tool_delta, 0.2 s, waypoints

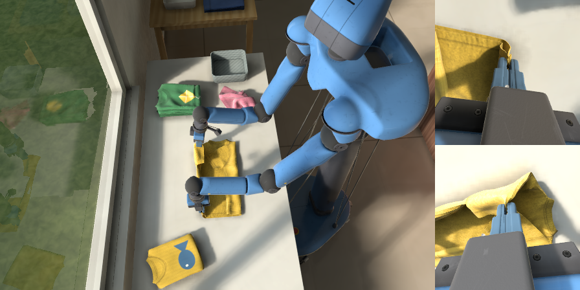R -163 1563 1077, -12 99 -2, 9 3 100, 3. L -151 1628 760, 6 100 0, -100 6 -6, 5. Base. Camera 1676, -4 83 56, 100 5 0

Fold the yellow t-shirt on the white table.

R471499492500502508503 L500488498499500500501 B500500500
